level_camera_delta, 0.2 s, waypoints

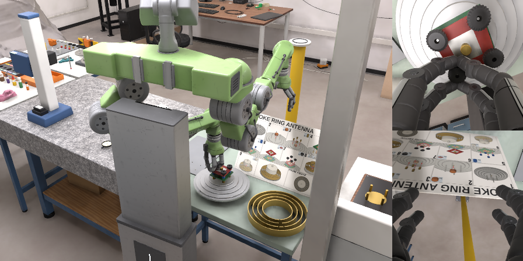R 353 795 1579, 0 100 0, -88 0 47, 100, tips 18 -58 146, 18 58 147, -18 58 147, -18 -58 147. L 57 1015 1407, 0 100 0, 46 0 -89, 0, tips 19 5 146, 18 -6 147, -18 -5 146, -18 5 146. Base. Camera 1139, -1 50 86, 100 2 0

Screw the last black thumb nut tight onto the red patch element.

R500500500500500500501t500500501i500500500m500500500r500500500 L500499500500561500500t499482490i500527484m500526485r500474485 B500500500
